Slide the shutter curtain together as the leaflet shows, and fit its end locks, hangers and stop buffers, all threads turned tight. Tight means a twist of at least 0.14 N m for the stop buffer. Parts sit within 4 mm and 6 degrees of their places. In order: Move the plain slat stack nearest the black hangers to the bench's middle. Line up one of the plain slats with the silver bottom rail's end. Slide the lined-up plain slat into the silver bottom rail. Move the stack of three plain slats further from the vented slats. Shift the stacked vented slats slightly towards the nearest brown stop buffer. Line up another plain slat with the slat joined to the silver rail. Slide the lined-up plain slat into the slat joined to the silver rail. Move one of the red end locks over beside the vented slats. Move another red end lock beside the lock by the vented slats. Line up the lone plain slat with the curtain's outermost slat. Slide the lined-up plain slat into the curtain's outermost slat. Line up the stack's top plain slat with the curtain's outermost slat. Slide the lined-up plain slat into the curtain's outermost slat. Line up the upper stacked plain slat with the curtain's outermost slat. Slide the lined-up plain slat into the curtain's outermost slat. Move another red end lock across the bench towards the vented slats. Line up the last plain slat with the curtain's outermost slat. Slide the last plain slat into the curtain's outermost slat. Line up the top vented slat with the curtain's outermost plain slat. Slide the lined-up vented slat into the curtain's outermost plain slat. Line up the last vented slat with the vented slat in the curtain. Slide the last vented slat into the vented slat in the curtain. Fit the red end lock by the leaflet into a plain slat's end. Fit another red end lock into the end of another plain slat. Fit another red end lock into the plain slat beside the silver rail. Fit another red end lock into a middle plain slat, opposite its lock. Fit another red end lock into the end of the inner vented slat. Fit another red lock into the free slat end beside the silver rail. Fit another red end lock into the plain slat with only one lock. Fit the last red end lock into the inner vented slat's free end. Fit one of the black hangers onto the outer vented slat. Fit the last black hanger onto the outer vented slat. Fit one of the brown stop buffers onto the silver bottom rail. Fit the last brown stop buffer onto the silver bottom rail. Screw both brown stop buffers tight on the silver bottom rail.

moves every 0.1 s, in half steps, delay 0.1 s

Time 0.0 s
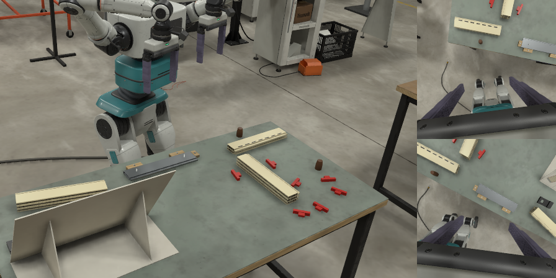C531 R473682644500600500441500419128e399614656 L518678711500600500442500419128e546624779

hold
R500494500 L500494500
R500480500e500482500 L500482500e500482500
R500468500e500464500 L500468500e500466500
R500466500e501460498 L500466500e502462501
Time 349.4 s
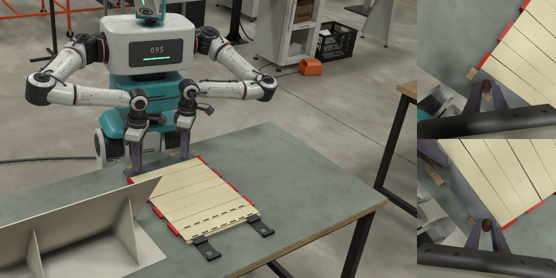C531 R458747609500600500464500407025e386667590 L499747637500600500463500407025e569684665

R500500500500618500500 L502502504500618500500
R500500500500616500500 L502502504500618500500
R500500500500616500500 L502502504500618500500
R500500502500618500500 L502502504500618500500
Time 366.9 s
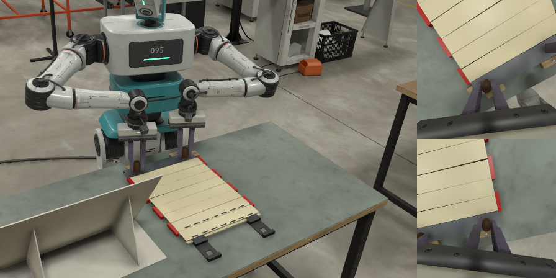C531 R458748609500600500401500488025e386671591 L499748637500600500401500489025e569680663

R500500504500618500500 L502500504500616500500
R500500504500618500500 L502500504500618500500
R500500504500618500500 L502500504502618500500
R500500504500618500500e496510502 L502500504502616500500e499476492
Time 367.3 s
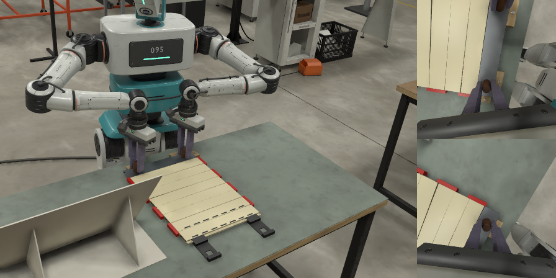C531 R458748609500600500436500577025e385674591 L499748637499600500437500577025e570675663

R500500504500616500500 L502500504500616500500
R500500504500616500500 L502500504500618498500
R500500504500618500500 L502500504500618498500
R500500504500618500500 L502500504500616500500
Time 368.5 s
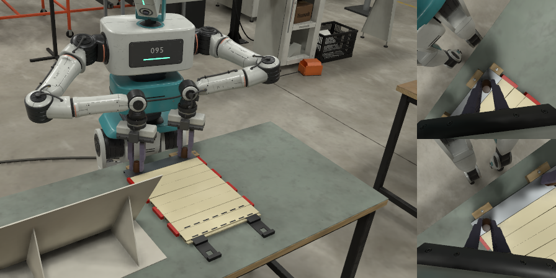C531 R458748609501600500593499463025e384684594 L499748637500600500593500462025e569664659

R500500504502604500500 L502500504500604500500
R500500504502588500500 L502500504500588500500
R500500504500558500500 L502500504500556500500
L502500504502522500500
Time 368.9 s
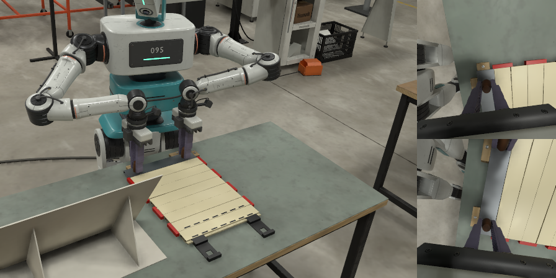C531 R458748609501600499553499415025e384687595 L499748637500600499552500415025e569662659

hold
hold
R500500504500500500510 L502500504500500498510
hold
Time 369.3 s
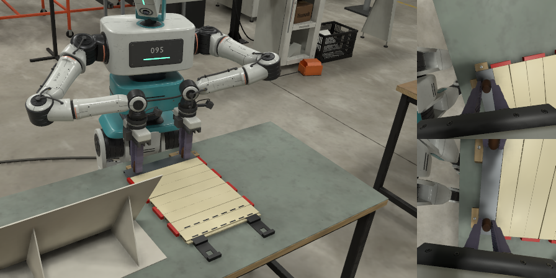C531 R458748609500600499551499414025e384687595 L499748637500600499550499414025e568662659

hold
hold
hold
hold
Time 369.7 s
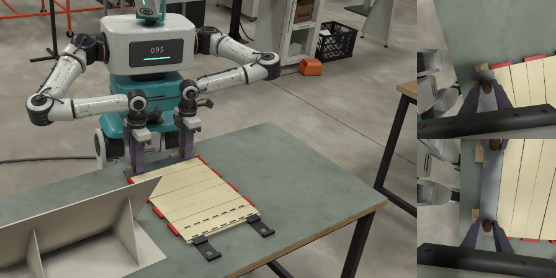C531 R458748610500600499551499414035e384687595 L499748638500600499550499414035e569662659

R500500500500490500500 L498500498500490500500
R500500498500462500500 L498500498500462500500
R500500496500432500500 L498500498500432500500
R498500498500406502500 L500500498500406500500e500504500
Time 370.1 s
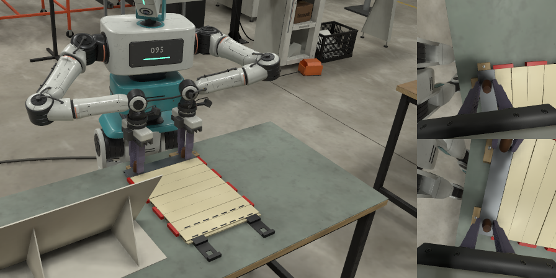C531 R458748609501600500573499432035e384686595 L499748637501600500572499431035e568663659

R498500498500390502500 L500500498500390500500
R500500500500384500500 L500500500500384500500
R500500500500384500500 L500502500500382500500
R500500500500384500500 L500500500500382500500
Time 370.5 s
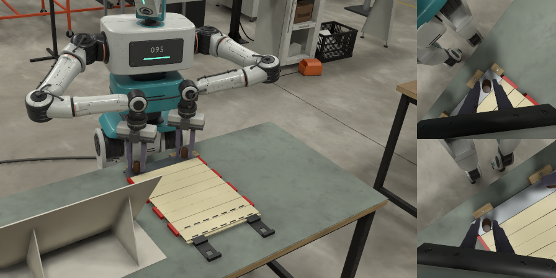C531 R457748609500600500600500510035e384682593 L499748637501600500600499509035e569666659

R502500500502384500500 L500500500500384500500
R500500500500384500500e499478494 L500500500500384500500e502512502
R500500500500384500500 L500500500500384500500
R500500500500384500500 L500500500500384500500
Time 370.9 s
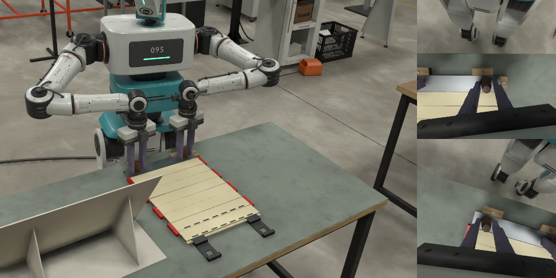C531 R457748609500600500556500583035e384678592 L499748637500600500556500583035e569669660

R500500500500382500500 L500500500500384500500
R500500500502382500500 L500500500500384500500
R500500500502384500500 L500500500500384500500e498512502
R500500500500384500500 L500500500500382500500
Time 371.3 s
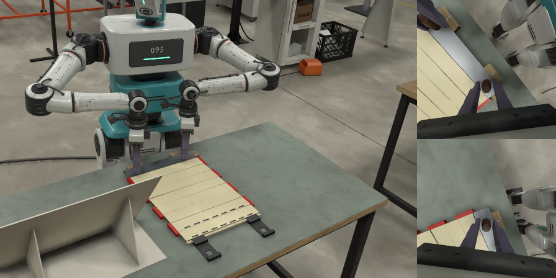C531 R457748609500600501471499596035e384675592 L499748637499600500472500596035e570673662

R500498500500384500500 L500500500500382500500
R500500500500384500500e504480496 L500500500502384500500
R500500500500384500500 L500500500502384500500
R500500500500384500500 L500500500500384500500
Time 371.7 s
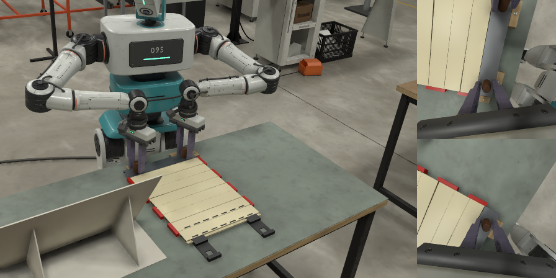C531 R457748609500600500408500539035e385672591 L499748637500600500408500539035e570678663

R500500500500382500500 L500502500500384500500e498516504
R500500500500382500500 L500502500500384500500
R500500500500384500500 L500500500500384500500
R500500500500384500500 L500500500500384500500
